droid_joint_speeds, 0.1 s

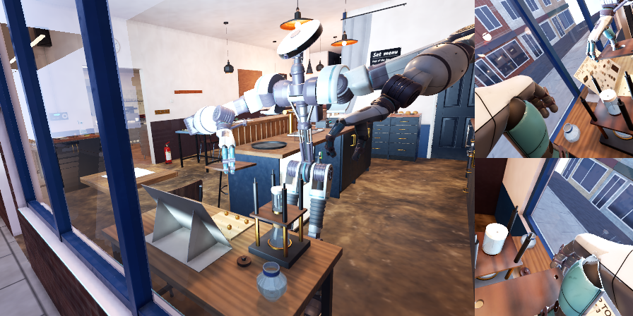R joints 70 52 -68 130 52 -66 36, 545 -65 1062, 4 2 -100, 76 64 5, 75, tips 22 8 153, 34 105 155, 8 102 154. L joints 33 109 -39 128 129 -21 -40, 487 393 1155, 19 -17 -97, -74 63 -25, 68, tips 21 -14 153, 34 -102 155, 9 -102 154. Torso joints 554. Base. Camera 1310 658 1338, -73 -65 -22, -65 76 -6

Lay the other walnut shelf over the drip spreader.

[0.15, -0.54, -0.03, -0.12, -0.06, -0.37, 0.15, 0.49, 0.000, 0.000, 0.000, 0.000, 0.000, 0.000, 0.000, 0.000, 0.000, 0.01, 0.00, -0.02, 0.00, 0.01, 0.00, -0.01, 0.43, 0.000, 0.000, 0.000, 0.000, 0.000, 0.000, 0.000, 0.000, 0.000, 0.000, 0.000, 0.000, 0.00]
